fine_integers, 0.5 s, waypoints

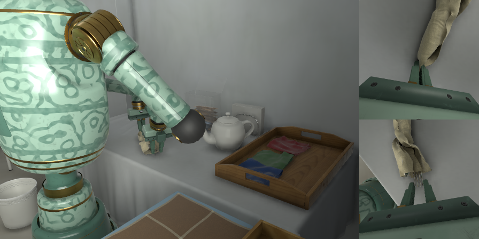R 355 -75 26, 13 32 -94, 92 -40 -1, 23. L 462 146 17, -1 -5 -100, -92 40 -1, 4. Base. Camera -332 -884 495, 68 66 -31, 69 -72 -5
35490,-7515,2627,-24392,-15884,-4308,2315,46219,14627,1668,16940,-25954,576,372,0,0,0

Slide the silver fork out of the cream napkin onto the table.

35180,-8160,2630,-24378,-15898,-4294,2031,46210,14639,1621,16937,-25956,563,436,-1,5,1
